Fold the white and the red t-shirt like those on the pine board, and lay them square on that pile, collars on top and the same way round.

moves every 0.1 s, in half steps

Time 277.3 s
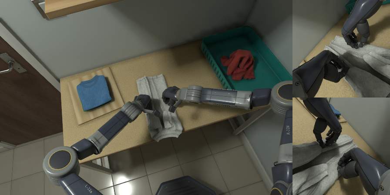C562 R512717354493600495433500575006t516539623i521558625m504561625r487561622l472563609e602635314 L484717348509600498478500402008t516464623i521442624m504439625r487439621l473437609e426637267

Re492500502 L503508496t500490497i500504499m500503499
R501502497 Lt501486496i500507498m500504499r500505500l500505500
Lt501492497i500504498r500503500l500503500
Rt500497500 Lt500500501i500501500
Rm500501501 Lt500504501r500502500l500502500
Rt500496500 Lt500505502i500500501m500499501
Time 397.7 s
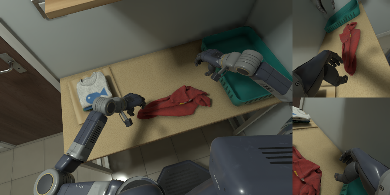C562 R550671375488598517444480580045t515517624i521577625m504577625r487577621l473580609e637662320 L472701339501600501426502433045t515483624i521423625m504423625r488423622l473421609e415652254

L507532501499528503500
L504532500501528502500t500499500m500501500e509516520
L502534499500522500500e509512520
L502538499498514501500
L502540499
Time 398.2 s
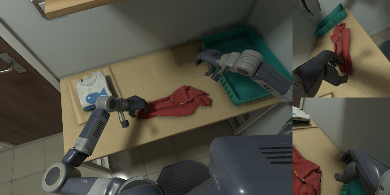C562 R550671375488598517444480580045t515517624i521577625m504577625r487577621l473580609e637662320 L473712339500600500412500452043t515482624i521423625m504424625r488423622l473421609e417657259

L501538497500502500500
L501530497
L499522498
Li500501500
L499506498m500499500
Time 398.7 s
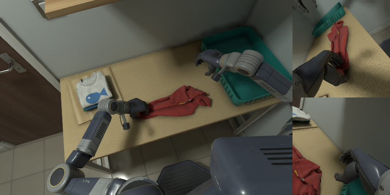C562 R551671375488598517444480580045t515517624i521577625m504577625r487577621l473580609e637661320 L474718339501600500412501452043t515482624i521424625m504425625r488423622l473421609e418661259

Lt500498500m501500500r500506500l500506500
Lt501491499i500503500m500502500
Lt500497499i500501500m500500501
Lt501491498i499505499m500502500r500503500l500503500
Lt500501500i499500500m500499500r500501500l500501500
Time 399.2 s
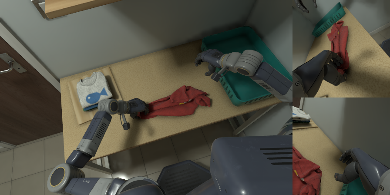C562 R551671375488598517444480580045t515517624i521577625m504577625r487577621l473580609e637662320 L474718340501600500412501452034t516475623i521426625m504426625r488429622l473427609e419661259

Lt500491499i499505500m500502500
Lt501484496i500509499m500504499
Lt502479494i500512498m500506499r500501500
Lt502482494i500513497m500507499r500503500l500502500
L498504496t501492498i499509498r500504500l500504500
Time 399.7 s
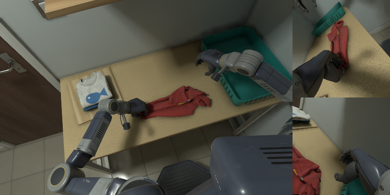C562 R551671375488598517444480580045t515517624i521577625m504577625r487577621l473580609e637662320 L474718340501600500412501452006t517455618i521436623m504432623r488431622l473428609e419662259

Lt499501502i500504500r500505500l500505500
Lm500502501r500504500l500504500
L501500497t499505503m500502501r500504500l500504500
Lt500500501i500503500m500503501r500503500l500503500
Lm500503500r500503500l500503500
Lt500497499i500503500m500504500r500503500l500503500
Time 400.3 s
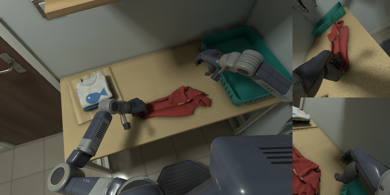C562 R551671375488598517444480580045t515517624i521577625m504577625r487577621l473580609e637662320 L474718340501600500412501452005t516457621i521439624m504435624r488437622l473435609e419661259

Lt500496498i500504499r500503500
L500502496t500494498i500505499m500504500l500502500
Lt501489496i499508498m500505499r500502500
Lt501490496l500501500
Lt501489495i499509497m501505498r500502500l500502500
L501502497t502489495i500510497r500502500l500502500
Lr500502500l500502500
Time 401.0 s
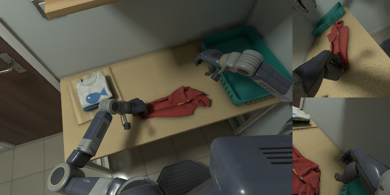C562 R551671375488598517444480580045t515517624i521577625m504577625r487577621l473580609e637662320 L474718339501600500412501452000t516453620i520440624m504440623r488440622l473439609e419661259

Lt502489495m500504499
Lt502488495i499510497r500502500l500501500
L501502497l500501500
Li499511496m500504499
Lt502487494r500501500l500501500
Lm500504499l500501500
hold
Lm500504499
Li500512496r500501499
Ll500501500
Lm500504498
Lr500501500
Lt502486494
L501500497
L503496496m501504499
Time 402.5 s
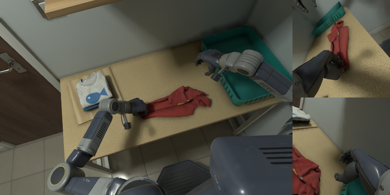C562 R550671375488598517444480580045t515517624i521577625m504577625r487577621l473580609e637662320 L475718340500600500412500452000t516453621i521440625m504442624r488444621l473443609e419661260

L503492496m501505499
L502486499i499513496r500501500l500501500
L502480499
L504478498t502486493m500505498
L504478500t502485493i499513495m500505498r500501500l500501500e496482509
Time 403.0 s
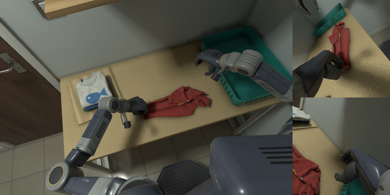C562 R550671375488598517444480580045t515517624i521577625m504577625r487577621l473580609e637662320 L475713340500600500412500452000t516453621i521441625m504443625r488445621l473443609e418660260

L504480500
L504482498
L504484498
L502488499
L502490499
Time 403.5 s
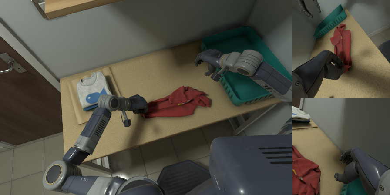C562 R550671375488598517444480580045t515517624i521577625m504577625r487577621l473580609e637662320 L476710340500600500412500452000t515453621i521441625m504443625r488446621l473444609e417657261

hold
hold
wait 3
L501498502 B499500500
L500498504 B497500500
L499500507 B495501500
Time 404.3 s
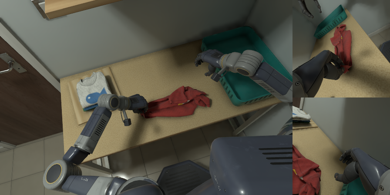C562 R551672375488598517444480580045t515517624i521577625m504577625r487577621l473580609e637662319 L476709340500600500412500452000t515453621i521441625m504443625r488446621l473444609e418656261

R501498497 L499498510 B493501500
L498498513 B492501500
L499500514 B491501500
L499500519 B490502500
L498498522 B489502500
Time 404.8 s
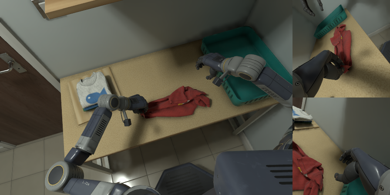C562 R551671369488598517444480580045t515517624i521577625m504577625r487577621l473580609e638662315 L476709340500600500412500452000t515453621i521441625m504443625r488446621l473444609e419657260

L496498523 B488502500
L496498525 B486502500
L498498526e508492527 B485502500
L498498526 B485502500
L496498527 B485502500
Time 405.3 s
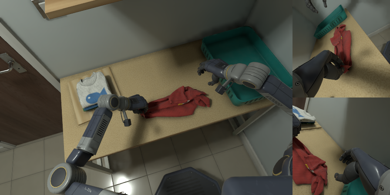C562 R552671361488598517444480580045t515517624i521577625m504577625r487577621l473580609e639662307 L476709340500600500412500452000t515453621i521441625m504443625r488446621l473444609e422656259

L496500530 B485502500
L496500530 B484502500
L497500529 B484502500
L497498529 B484503500
L496498527 B485503500
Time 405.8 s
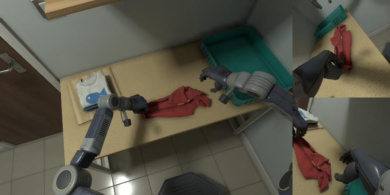C562 R553671353488598517444480580045t515517624i521577625m504577625r487577621l473580609e640662298 L476709340500600500412500452000t515453621i521441625m504443625r488446621l473444609e427656257

L496498527 B485502500
L496498527e514492526 B486502500
L498500526e513490525 B486502500
L496500523 B487502500
L495498521 B488501500
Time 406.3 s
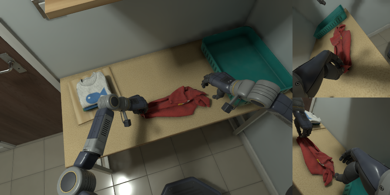C562 R554671345488598517444480580045t515517624i521577625m504577625r487577621l473580609e641662290 L476709339500600500412500452000t515453621i521441625m504443625r488446621l473444609e432654256

L497496520 B490501500
L500500516 B491501500
L499500514 B492501500
L499498510 B493501500
L499498507 B495501500
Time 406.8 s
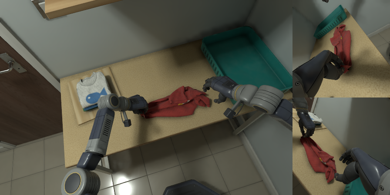C562 R555671340488598517444480580045t515517624i521577625m504577625r487577621l473580609e641662285 L476709339500600500412500452000t515453621i521441625m504443625r488446621l473444609e435654255

L500498504 B496501500
L499500503
hold
hold
R502498499 L504490500502498499500
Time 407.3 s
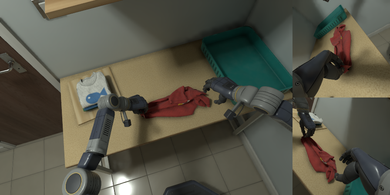C562 R555672340488598517444480580045t515517624i521577625m504577625r487577621l473580609e641662284 L476709339500600500412500452000t515453621i521441625m504443625r488446621l473444609e436654255

R504496500503498501500 L510480501503496496500
R508496502504496503500 L515468503504492495500
R509496504504494503500 L521460505504490495500
R511494508504494503500 L524452507505488493500
R511494508505494504500 L526448511507486492500e494484497
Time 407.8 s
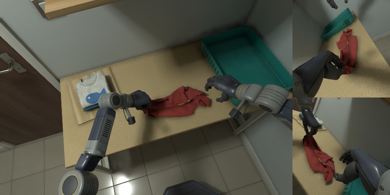C562 R557670342485597519441476577045t515517624i521577625m504577625r487577621l473580609e643663282 L482699342506600504417507444000t515453621i521441625m504443625r488446621l473444609e435652253

R510494506505494504500 L525446509507486492500e493478499
R510494506504494503500 L526446506507486492500
R509494504505492504500 L524446507507486492500
R509496504505492504500 L523446505507486492500
R508496502504494503500 L521446505507486492500
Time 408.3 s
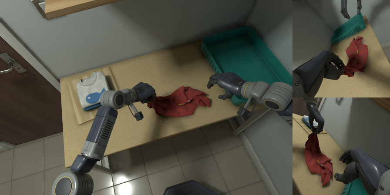C562 R560669344481596522437471572045t515517624i521577625m504577625r487577621l473580609e645666278 L489684345512599512427517434000t515453621i521441625m504443625r488446621l473444609e432647252

R507494501504494503500m500501500r500501500 L521448505507486492500e495478498
R506496499505494504500 L520448503509484491500
R506496499506494506500t500499500l500501500 L519448501511482492500
R505496497505494504500 L518448504512482493500
R504496498505494504500i500501500 L520448503511482494500
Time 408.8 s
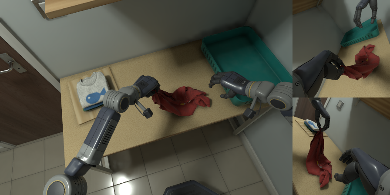C562 R561668344475594524434465567046t515516624i521577625m504578625r487578621l473580609e646668275 L495669347516596523440529426000t515453621i521441625m504443625r488446621l473444609e430641250

R504496500505494504500 L519450501511482494500e494458497
R506496499505494504500t500499500m500501500r500501500e503508489 L519450501511480494500e495458496
R506494499505494504500 L519448501511480494500e499466498
R504496498505494504500i500501500l500501500 L519448501512482493500e503460501
R504498498505494504500 L516452500511482492500e501464497
